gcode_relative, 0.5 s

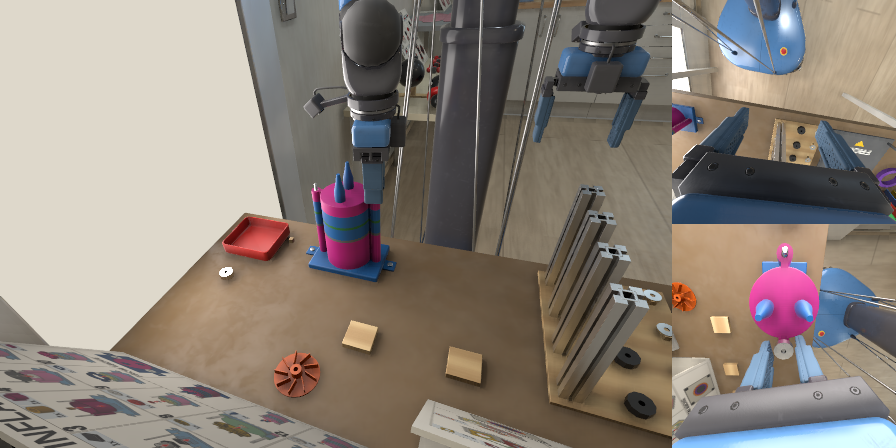R 368 -114 166, 0 0 -100, -98 -19 0, 32. L 213 171 213, 0 0 -100, 0 100 0, 94. Base. Camera 830 22 462, -73 -33 -60, -36 93 -8

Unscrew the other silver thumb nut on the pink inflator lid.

T1 G91 G1 X0.0 Y-0.1 Z0.2 A-0.3 B0.1 C-56.1 S32.4
